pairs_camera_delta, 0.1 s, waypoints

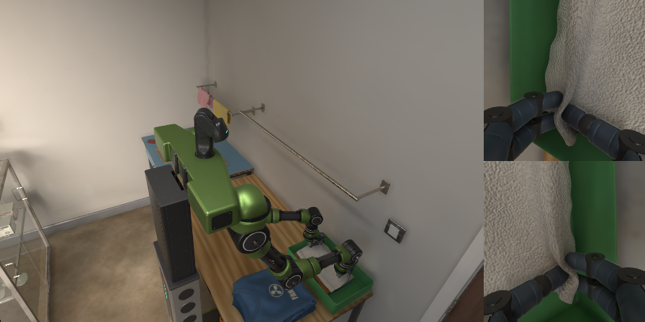R 537 569 1475, 40 50 76, 74 -67 5, 0, tips 0 -4 140, 12 9 144, -12 10 144. L 435 468 1631, 49 59 64, -75 66 -5, 0, tips 0 5 140, 12 -9 145, -12 -10 145. Base. Camera 1349, 3 -84 -54

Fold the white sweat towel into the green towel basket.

R: position x=+3 y=+2 z=+2 rotation rx=-0.1 ry=+0.0 rz=+0.0 grip=+1 thumb thumb_x=+0 thumb_y=+20 thumb_z=-13 index index_x=+0 index_y=-20 index_z=-10 middle middle_x=+0 middle_y=-21 middle_z=-11 | L: position x=+2 y=+2 z=+5 rotation rx=+0.0 ry=+0.0 rz=+0.0 thumb thumb_x=+0 thumb_y=-20 thumb_z=-13 index index_x=+0 index_y=+21 index_z=-11 middle middle_x=+0 middle_y=+21 middle_z=-11 | base forward=+0 left=+0 turn_left=+0.0
